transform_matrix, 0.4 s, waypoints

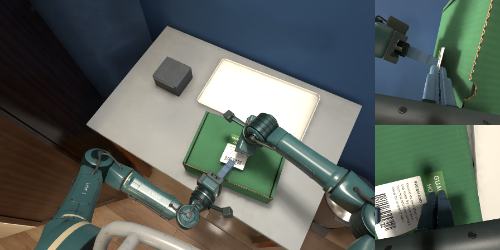R 522 -5 118, 14 23 -96, 99 -5 14, 4. L 431 5 125, 94 -30 -16, -17 1 -99, 0. Base. Camera 190 -40 946, 36 25 -90, 37 -92 -10
right matrix: 0.014 0.989 0.145 0.522 0.973 -0.047 0.226 -0.005 0.231 0.138 -0.963 0.118; gripper: 0.004
left matrix: -0.293 -0.169 0.941 0.431 -0.955 0.007 -0.296 0.005 0.044 -0.986 -0.163 0.125; gripper: 0.000
base: 0.000 0.000 0.000

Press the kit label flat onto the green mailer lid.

right matrix: 0.014 0.990 0.142 0.522 0.973 -0.046 0.226 -0.005 0.230 0.135 -0.964 0.113; gripper: 0.006
left matrix: -0.294 -0.169 0.941 0.431 -0.955 0.005 -0.298 0.005 0.045 -0.986 -0.163 0.127; gripper: 0.015
